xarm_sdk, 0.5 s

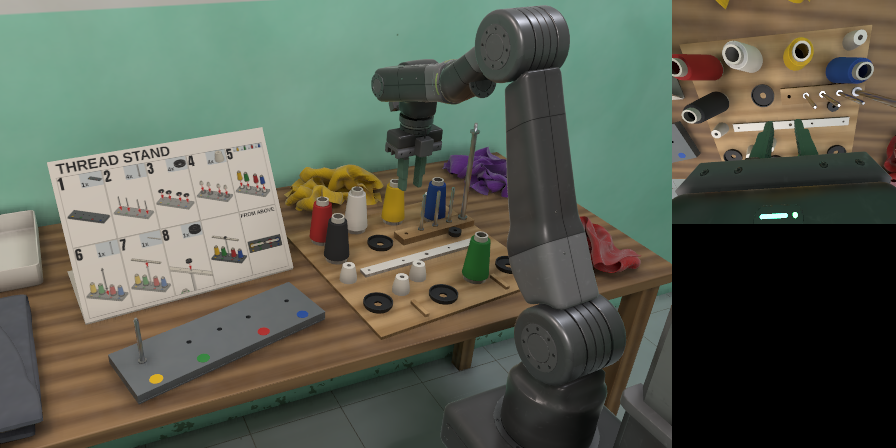R 592 -35 160, 0 0 -100, 9 -100 0, 29. Base. Camera -488 649 777, 78 -37 -50, -41 -91 3
arm.set_servo_cartesian([591.8, -34.6, 160.4, -179.8, 0.2, 4.9])
arm.set_gripper_position(223)
base.move(0.0, 0.0, 0.0)

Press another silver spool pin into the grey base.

arm.set_servo_cartesian([608.9, -86.9, 137.8, -180.1, 0.0, 4.9])
